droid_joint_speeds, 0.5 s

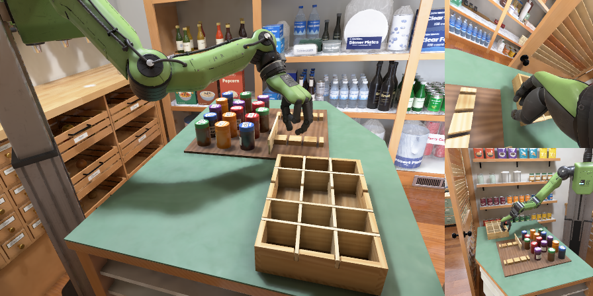R joints 16 40 82 -93 74, 465 -546 1000, -4 -4 -100, 9 -100 4, 17, tips 15 31 124, 24 63 126, 6 63 125, -10 40 66. Torso joints 867. Base. Camera -39 -990 1293, 47 75 -46, 82 -57 -8

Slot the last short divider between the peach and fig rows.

[-0.20, -0.13, 0.40, 0.23, -0.39, 0.82, 0.000, 0.000, 0.000, 0.000, 0.000, 0.000, 0.000, 0.000, 0.000, 0.000, 0.000, 0.000, 0.000, 0.000, 0.000, 0.000]
